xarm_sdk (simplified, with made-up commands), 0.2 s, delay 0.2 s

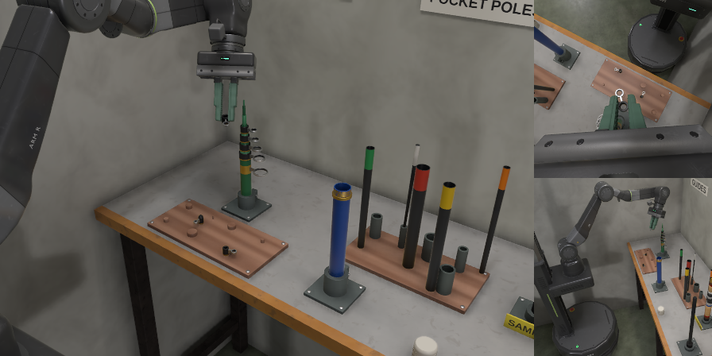R 633 -59 261, -42 -21 -88, -45 90 0, 14. Camera -179 -658 691, 74 46 -49, 52 -85 0
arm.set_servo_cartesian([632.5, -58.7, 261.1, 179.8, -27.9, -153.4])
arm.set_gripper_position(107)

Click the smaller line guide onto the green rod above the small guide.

arm.set_servo_cartesian([681.4, -54.1, 290.7, 179.9, -35.8, -117.2])
arm.set_gripper_position(0)
